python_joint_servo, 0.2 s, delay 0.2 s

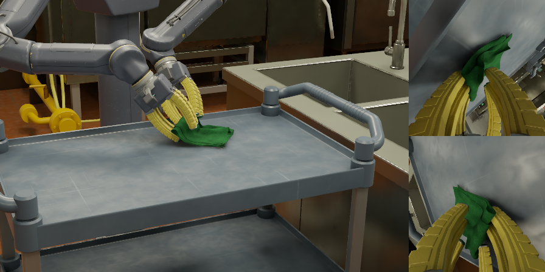R joints 24 59 -36 107 76 -59 -75, 600 -367 867, 55 34 -76, -64 -42 -65, 31. L joints 85 -23 -122 78 -161 76 -141, 561 -308 874, 66 -23 -71, 72 45 52, 31. Camera 1636 -1639 1466, -57 74 -35, 79 61 1
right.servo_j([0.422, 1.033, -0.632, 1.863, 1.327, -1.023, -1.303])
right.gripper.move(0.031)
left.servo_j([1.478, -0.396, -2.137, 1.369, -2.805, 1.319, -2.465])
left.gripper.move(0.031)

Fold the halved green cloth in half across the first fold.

right.servo_j([0.567, 1.178, -0.706, 1.977, 1.574, -1.351, -1.131])
right.gripper.move(0.071)
left.servo_j([1.542, -0.359, -1.978, 1.539, -2.703, 1.362, -2.439])
left.gripper.move(0.071)
